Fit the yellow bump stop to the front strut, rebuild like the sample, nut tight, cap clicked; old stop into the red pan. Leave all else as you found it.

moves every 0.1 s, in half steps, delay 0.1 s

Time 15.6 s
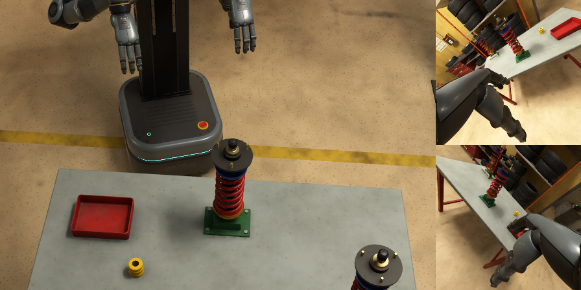C550 R444854635500600499524499403096t517487622i529606624m506607625r482607621e382866697 L525859663500600501475499597096t517513622i529394623m506393625r482393621e526881740

hold
B503500496
B509500484
B518499467
R498502495 L498502495 B527499451
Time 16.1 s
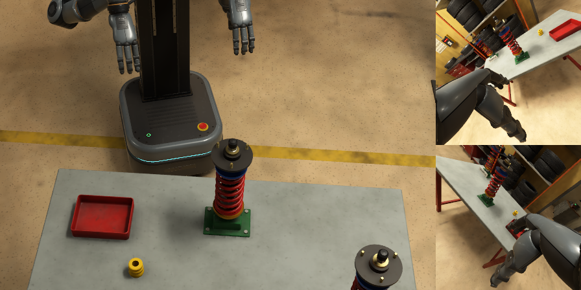C550 R440854633500600499520499402096t517487622i529606624m506607625r482607621e380866697 L521859657500600500480500598096t517513622i529394623m506393625r482393621e525881733

R496504494 B534498441
R495504496 L496502494 B539498434
B541497430
B541497430
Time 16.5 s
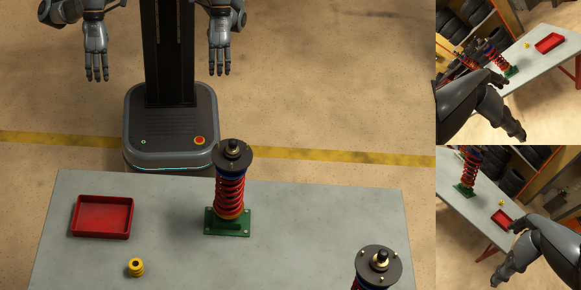C550 R419854624500600499503499400096t517487622i529606624m506607625r482607621e373866698 L504859634500600501496499600096t517513622i529394623m506393625r482393621e522881713

B539498434
B535498443
B528499453
B519499466
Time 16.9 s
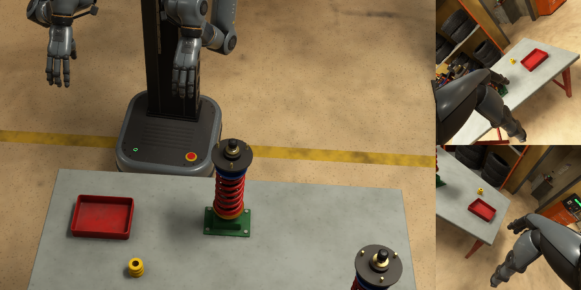C550 R395855618500600500484500401096t517487622i529606624m506607625r482607621e364866700 L480860612500600501515499599096t517513622i529394623m506393625r482393621e513881685

R503496503 B510499483
R505496504 L506496507 B505500499
B507500515
L504500500 B515500531
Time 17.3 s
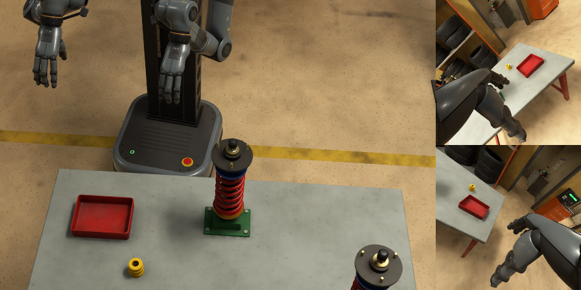C550 R391854616500600499481499402096t517487622i529606624m506607625r482607621e361866698 L476859608500600501519499598096t517513622i529394623m506393625r482393621e509881676

R503502493 B524501545
B530501558
L503504493 B535502566
R504500500 B538502572
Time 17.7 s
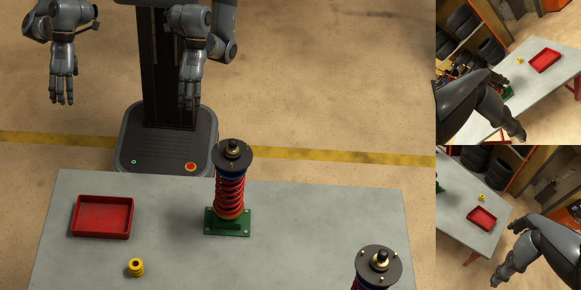C550 R405855597500600499494499400096t517487622i529606624m506607625r482607621e364866679 L490859600500600501506499600096t517513622i529394623m506393625r482393621e513881674

B539503575
L502500501 B537503572
L502500501 B534502566
B530502556
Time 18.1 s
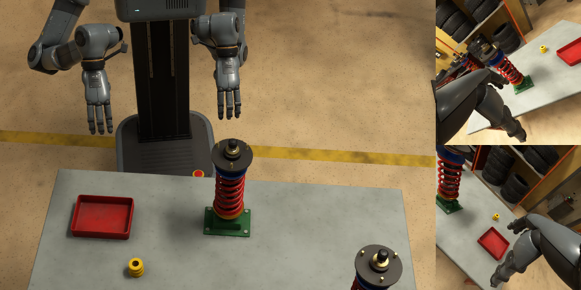C550 R433855571500600500515500401096t517487622i529606623m506607625r482607621e375866643 L516860592500600501484499599096t517513622i529394623m506393625r482393621e522881670

B525501545
B517501532
R497498503 L497498503 B509501515
R494498504 L495498502
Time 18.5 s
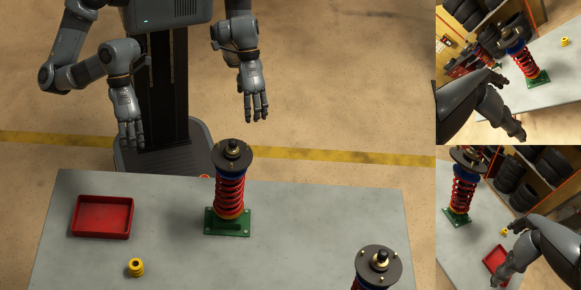C550 R452855559500600500528500404096t517487622i529606623m506607625r482607621e386866620 L531860591500600501472499596096t517513622i529394623m506393625r482393621e528881668

hold
hold
R500500500 L500500500
hold
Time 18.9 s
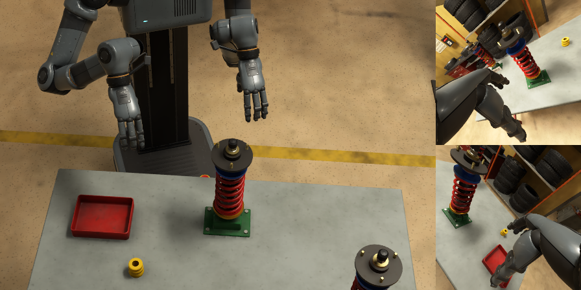C550 R451854560501600499527499404096t517487622i529606623m506607625r482607621e387866619 L530859591500600501472499596096t517513622i529394623m506393625r482393621e528881668

hold
hold
B500500500
Re488490498
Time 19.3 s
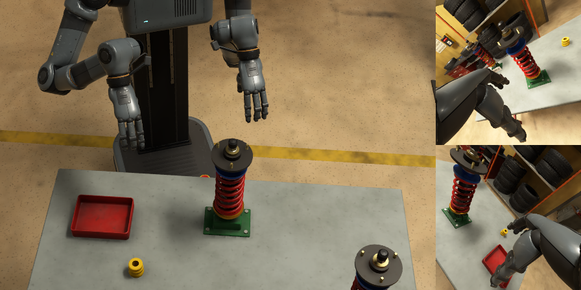C550 R451854560501600499527499404096t517487622i529606623m506607625r482607621e387866620 L530859591500600501472499596096t517513622i529394623m506393625r482393621e528881668

Re469476492
Re458466488
Re456462487
hold
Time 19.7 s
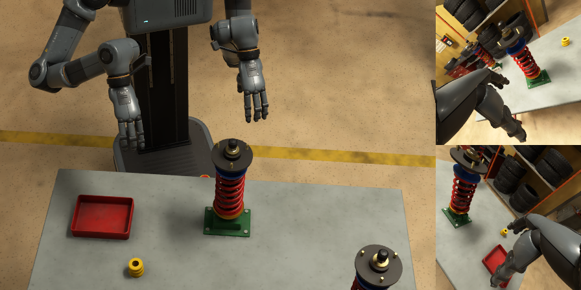C550 R451855560500600499527499404096t517487622i529606623m506607625r482607621e381862618 L530860591500600501472499596096t517513622i529394623m506393625r482393621e528881668

Re488488498
hold
hold
hold
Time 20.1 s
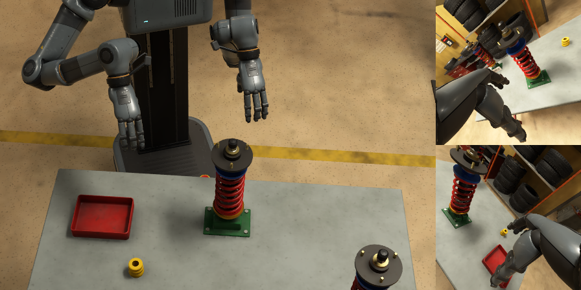C550 R451854560501600499527499404096t517487622i529606623m506607625r482607621e377858617 L530859591500600501472499596096t517513622i529394623m506393625r482393621e528881667

hold
Lr500502500
Lr502520501
Lr504551488
Lr505561459
Lr503541450
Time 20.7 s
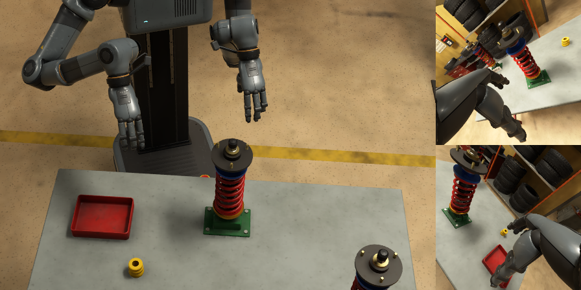C550 R451854560501600499527499404096t517487622i529606623m506607625r482607621e377858617 L530859591500600501472499596096t517513622i529394623m506393625r487446606e528881668

hold
hold
Lr500500494
Lr500500496
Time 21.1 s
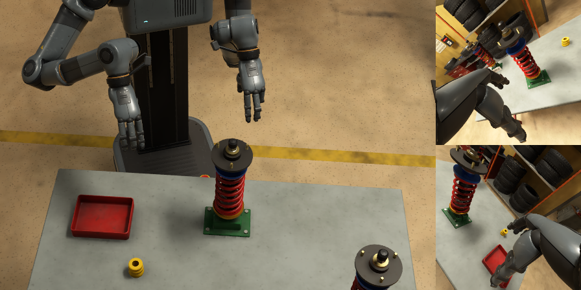C550 R451854560501600500527499404096t517487622i529606623m506607625r482607621e377858617 L530859591500600501472499596096t517513622i529394623m506393625r487460571e528881668

Rr500499500
Rr502480501
Rr504449488
Rr505439458
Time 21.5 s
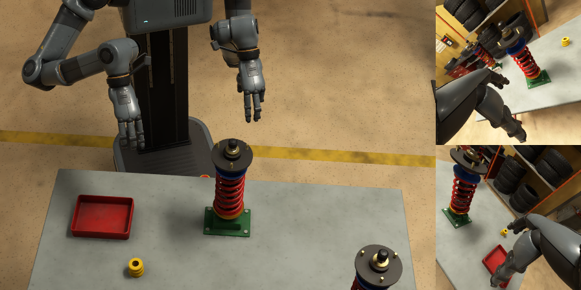C550 R451854560501600499527499404096t517487622i529606623m506607625r484581621e377858617 L530859591500600501472499596096t517513622i529394623m506393625r487460567e528881668

Rr503460449
Rr500486462
hold
Rr500500495
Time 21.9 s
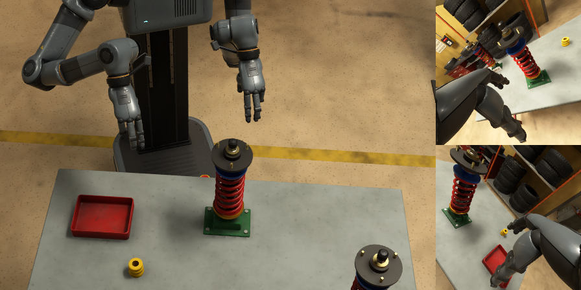C550 R451854560501600499527499404096t517487622i529606623m506607625r487540570e377858617 L530859591500600501472499596096t517513622i529394623m506393625r487460567e528881668

R503498499t500503501i500498501m500497500 L501500498
R516488493500496500500t500508502i499492501m500492500 L504502489500502506500e503500497
R535476486500492500500t500512502i499489501m500488500 L507506477497504514500e508498497
R558462477500490500500t500510501i499488500m500488500 L513512462497504520500e521496495
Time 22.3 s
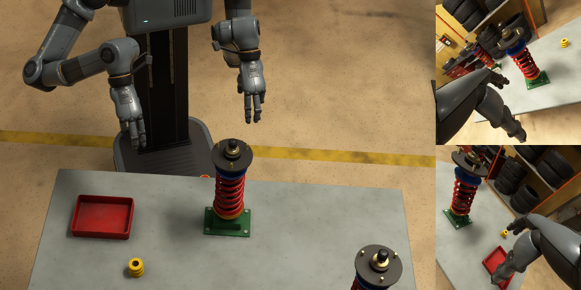C550 R453853559501600500529499404091t517493623i528600625m506601625r487540567e378858616 L530860589497600500473499596096t517513622i529394623m506393625r487460567e529881667

R576450469500486500500t500511500i499489500m500488500 L517516451496506526500e535492492
R586442467500484500500t500509500i499488500m500488500 L520516443494508532500e540490492
R588440467500484500500t500510500i499488500m500488500 L521516441493508534500e542490492
R586440467500482500500t500510500i499489500m500488500 L519516441493506534500e545488494
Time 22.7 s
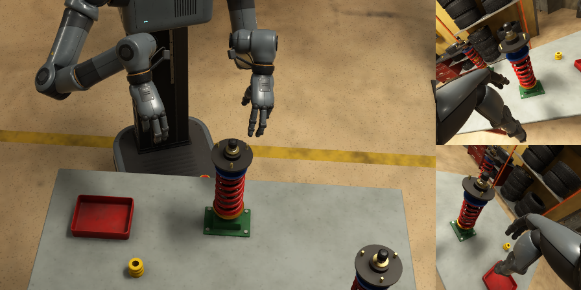C550 R469842552500600500539500408062t517506624i527584625m506585625r487540567e391851601 L533863578476597498478496598096t517513622i529394623m506393625r487460567e535879665

R586440467500482500500t500509500i500495500m500495500 L519516441493506534500e542486492
R588446466498482499500t500503500i500499500 L519516441493508534500e533484487
R592454463499484497500t500508499i499493499m500494499r500500498 L519518441493508534500e531484486
R596464462499482497500t500500499i500498500m500497500r500500499 L519518439493506534500e519484478
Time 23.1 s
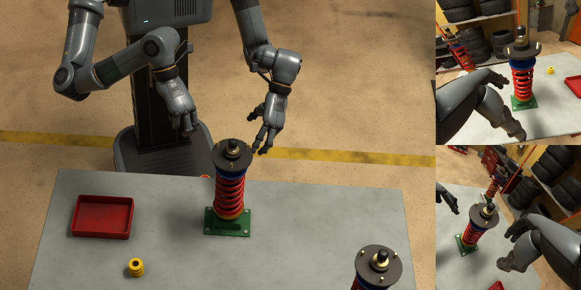C550 R489830545499600500551500414046t517515624i526577625m506578625r487540567e407840590 L536866565453588497485495599096t517513622i529394623m506393625r487460567e544876663

R599472461498480499500t500501500m500499500 L519518439493506534500
R597484460498480499500t500501500m500501500r500500501 L517520440495508535500
R589496464499482497500t500502500 L517520440495508535500
R568504473499486497500 L518520438494506532500
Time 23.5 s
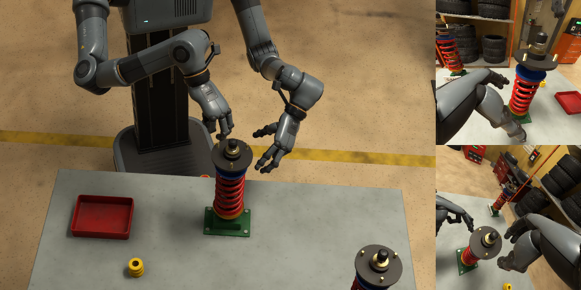C550 R510824537499600500563501422041t517518624i526575625m506575624r487540567e424828585 L540870552432573498492496600096t517513622i529394623m506393625r487460567e546872656

R546504481499492497500 L515520439494506532500
R521504489499496497500 L513518443495506530500
L513516449494506528500
L511514461497504520500
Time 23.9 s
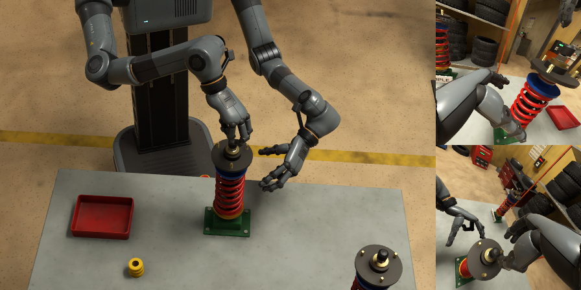C550 R518825533500600500567500426040t517518623i526575625m506575624r487540567e432824585 L543873538415552499499499600096t517513622i529394623m506393625r487460567e548863643

L506510474498502512500
L502504488498500506500
hold
hold
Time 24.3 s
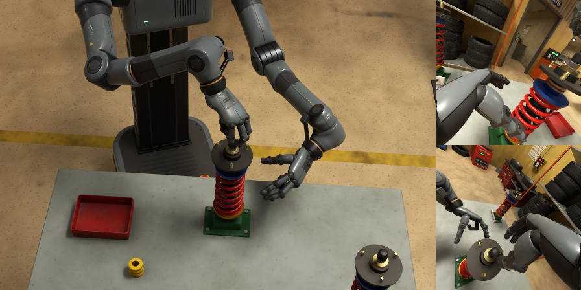C550 R518825533500600500567500426040t517518623i526575625m506575624r487540567e432824585 L544875535412547500500500600096t517513622i529394623m506393625r487460567e548860639

R502514507t500503500i500498500m500498500 L480500501
R504532512502500501500t500506500i500497500r500500499 L457502500e486518514
R505540510t500502500i500498500r500499500 L440502500e488524521
R503540508t500506499i500496499m500497499r500500499 L433500502e493522523
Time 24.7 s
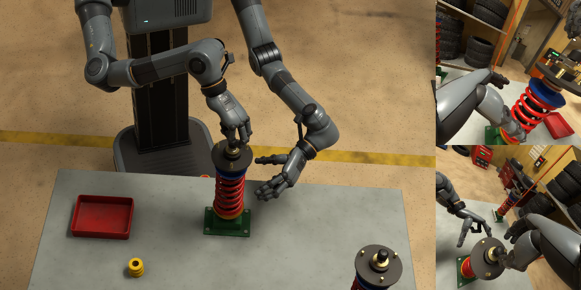C550 R519829535500600500567500426035t517522623i526573625m506573624r487540566e431826586 L538875535412547500500500600096t517513622i529394623m506393625r487460567e547862641

R502536505t501519495i499489497m500490497r500500498 L433498502e500518523
R501530503t500503500i500495500m500496500r500500501 L435500501e499514519
R499518502t500496501m500498501r500500501 L446500501e491512512
Rt500493502i500500502m500499502 L458500499e495508509
